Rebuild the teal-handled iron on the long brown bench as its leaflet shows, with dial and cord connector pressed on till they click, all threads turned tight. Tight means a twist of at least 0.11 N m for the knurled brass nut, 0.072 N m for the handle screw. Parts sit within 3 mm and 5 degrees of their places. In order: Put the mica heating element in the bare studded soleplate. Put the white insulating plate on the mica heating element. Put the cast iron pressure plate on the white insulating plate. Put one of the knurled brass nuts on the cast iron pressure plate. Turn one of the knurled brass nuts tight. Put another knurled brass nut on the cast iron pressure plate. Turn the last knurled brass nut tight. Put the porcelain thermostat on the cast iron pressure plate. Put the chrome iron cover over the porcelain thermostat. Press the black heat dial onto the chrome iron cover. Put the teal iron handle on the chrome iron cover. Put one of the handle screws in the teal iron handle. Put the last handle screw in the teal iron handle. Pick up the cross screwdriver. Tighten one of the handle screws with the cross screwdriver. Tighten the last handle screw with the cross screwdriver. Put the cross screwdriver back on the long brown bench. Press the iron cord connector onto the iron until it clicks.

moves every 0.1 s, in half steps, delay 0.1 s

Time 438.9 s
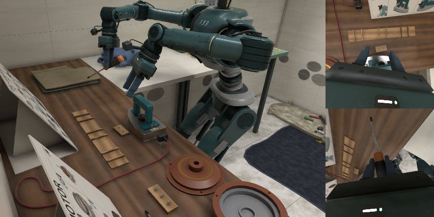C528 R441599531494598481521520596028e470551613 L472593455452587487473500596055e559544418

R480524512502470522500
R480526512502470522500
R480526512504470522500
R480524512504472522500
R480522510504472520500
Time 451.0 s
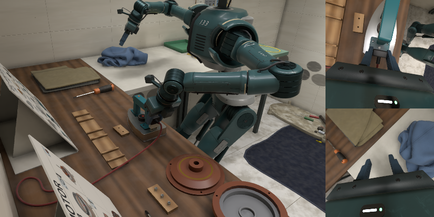C528 R444593608450586496490499600050e510553675 L495620455472587541583499556037e584562418

L500510500
L500510500
L500512500
L500516500
L500520500
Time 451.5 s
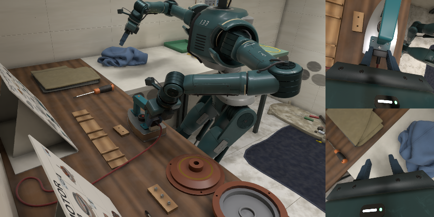C528 R444593608450586495490499600050e510553675 L495622455472587541583500556037e583561418

L500524500
L500528500
L500532500
L498502500
hold
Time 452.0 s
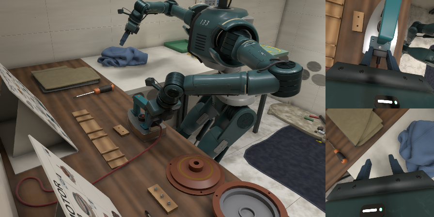C528 R444593608450586495490500600050e510553675 L495622455472586542583500556037e583561418

L498502500500500500500
hold
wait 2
L498500502
hold
L498496502
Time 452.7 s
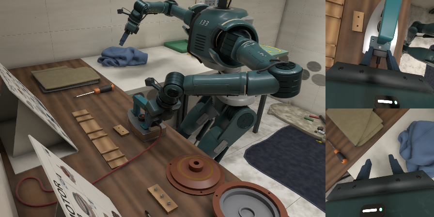C528 R444593608450586496490499600050e510553675 L495622455472587542583500556037e583561418

hold
hold
L500500500
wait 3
L500500500500500500514
hold
hold
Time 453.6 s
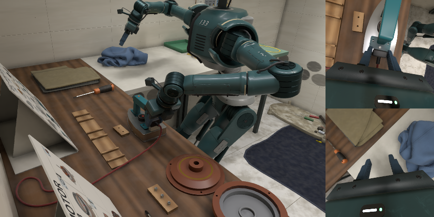C528 R444593608450586496490499600050e510553675 L495622455472587542583500556046e584561418

hold
hold
L500496502
L498494502
L498490500
L500482500
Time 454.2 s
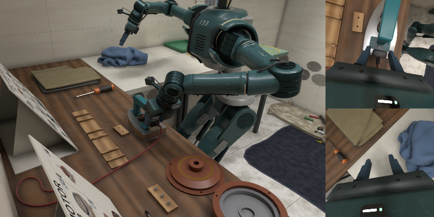C528 R444593608450586496490499600050e510553675 L495621455472587542583500556051e584561418

L500466502
L500450502
L500432500
L500424500
L498426502
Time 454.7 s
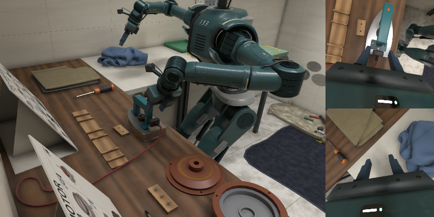C528 R444593608450586496490499600050e510553675 L495608455472587541583500556051e585561418

L498438502
L500454500
L500472500502500500500
hold
hold
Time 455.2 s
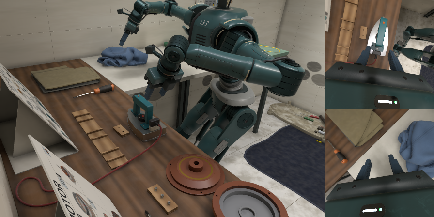C528 R444593608450586496490499600050e510553675 L495595455472587542583500556051e583560418

L500500500
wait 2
L507498495
L514492487
L524486479
L535480471
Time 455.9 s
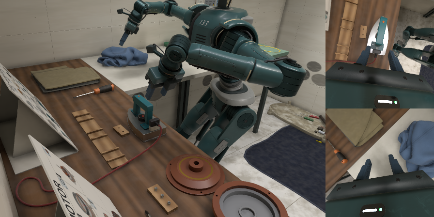C528 R444593608450586496490499600050e510553675 L497594454472587542583499556051e585561418

L545474461e535520511
L550472455e537526513
L547474460
L540478466
L528484476
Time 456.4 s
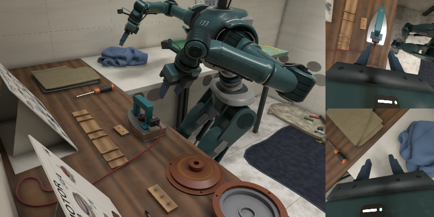C528 R444593608450586496490499600050e510553675 L507588444472586542583500556051e594566421

L517490484
L509494492
hold
hold
hold
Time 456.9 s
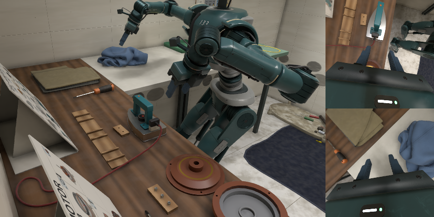C528 R444593608450586496490499600050e510553675 L512585439472587541583500556051e597567422

hold
hold
hold
hold
hold
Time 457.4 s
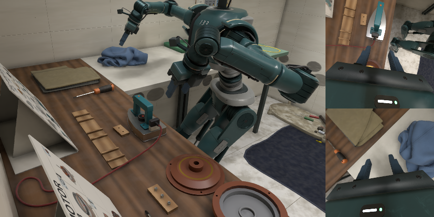C528 R444593608450586496490499600050e510553675 L512585439472587541583500556051e597567422

hold
hold
hold
hold
hold
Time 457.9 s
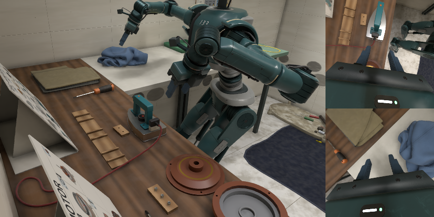C528 R444593608450586496490499600050e510553675 L512585439472587541583500556051e597567422

done
